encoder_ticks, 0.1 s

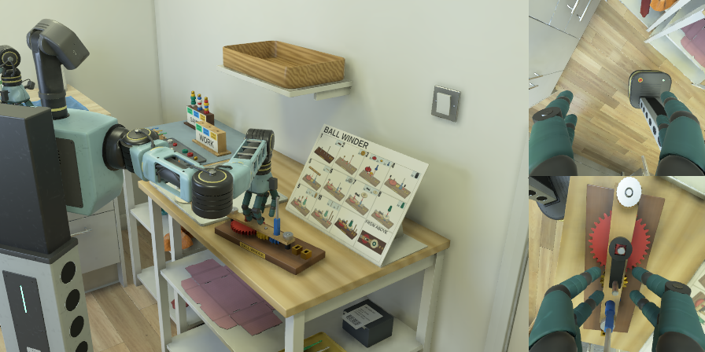R joints 100 122 -98 127 -94 94 -159, 259 -485 890, 1 -1 -100, 96 -26 1, 40, tips 19 -28 131, 19 28 131, -19 27 131, -19 -28 131. L joints 78 97 -47 128 -69 113 -54, 302 370 1047, 0 0 -100, 0 -100 0, 112, tips 19 66 131, 19 -66 131, -19 -66 131, -19 66 131. Torso joints 628. Base. Camera -1065 -976 1620, 86 31 -40, 34 -94 0
3189,3433,935,3493,977,3113,235,40,19,-28,131,19,28,131,-19,27,131,-19,-28,131,2940,3148,1510,3502,1268,3337,1435,112,19,66,131,19,-66,131,-19,-66,131,-19,66,131,628,0,0,2048

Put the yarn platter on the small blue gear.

3191,3433,946,3494,984,3125,237,40,19,-28,131,19,28,131,-19,28,131,-19,-28,131,2940,3148,1510,3502,1268,3337,1435,112,19,66,131,19,-66,131,-19,-66,131,-19,66,131,628,0,0,2048
